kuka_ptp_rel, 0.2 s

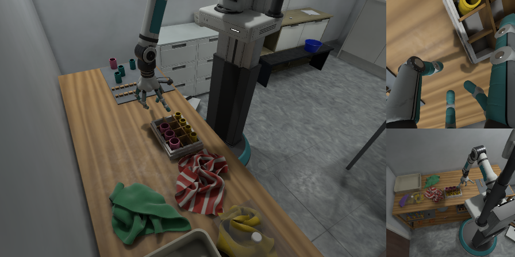R joints 2 55 103 1 21 6, 561 -15 109, 0 0 -100, 99 -15 0, 54, tips 0 -35 146, 110 -35 132, 20 28 146, -21 28 146, -112 -37 130. Torso joints 867. Base. Camera 1054 738 769, -54 -50 -68, -71 70 5

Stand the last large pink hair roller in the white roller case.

PTP_REL {A1 6.51, A2 -0.26, A3 0.77, A4 -0.51, A5 -0.24, A6 -6.83}
SET_index({index_x 2.0, index_y -0.1, index_z -2.0})
